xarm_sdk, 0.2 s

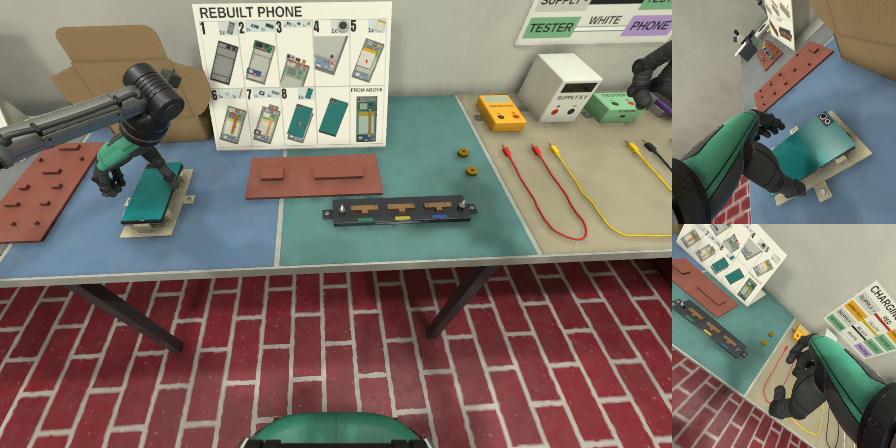R 434 -358 291, -1 0 -100, 98 17 -1, 24, tips 17 20 106, 16 73 108, 6 44 74, -10 40 66, -21 39 59. L 565 377 64, -4 4 -100, 2 -100 -4, 90, tips 15 6 124, 21 -99 126, 4 -99 125, -12 -100 121, -27 -97 106. Base. Head 0 45. Camera 140 0 493, 60 0 -80, 0 -100 0
right.set_servo_cartesian([433.8, -357.6, 290.5, -179.5, -0.2, 100.0])
right.set_gripper_position(209)
right.move_thumb(17.0, 19.8, 106.3)
right.move_index(16.4, 73.4, 107.7)
right.move_middle(6.2, 43.5, 74.2)
right.move_ring(-9.8, 40.1, 65.9)
right.move_little(-21.1, 39.0, 59.3)
left.set_servo_cartesian([564.5, 377.1, 63.6, -177.9, 2.1, 1.4])
left.set_gripper_position(794)
left.move_thumb(15.5, 5.8, 123.9)
left.move_index(21.1, -98.9, 125.5)
left.move_middle(4.1, -98.9, 125.1)
left.move_ring(-12.4, -99.6, 121.3)
left.move_little(-27.2, -96.7, 106.2)
base.move(0.0, 0.0, 0.0)
head.move(0.0, 45.0)

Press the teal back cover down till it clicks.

right.move_thumb(17.0, 19.9, 106.3)
right.move_index(16.5, 73.9, 107.7)
right.move_middle(6.2, 43.5, 74.3)
right.move_ring(-9.9, 40.0, 65.6)
right.move_little(-20.8, 39.0, 59.3)
left.set_servo_cartesian([564.8, 367.9, 77.2, -178.9, 2.1, -2.1])
left.set_gripper_position(796)
left.move_thumb(15.5, 5.7, 123.9)
left.move_index(21.1, -98.8, 125.5)
left.move_middle(4.1, -99.1, 125.1)
left.move_ring(-12.4, -99.8, 121.3)
left.move_little(-27.8, -99.4, 104.8)
head.move(0.0, 44.9)
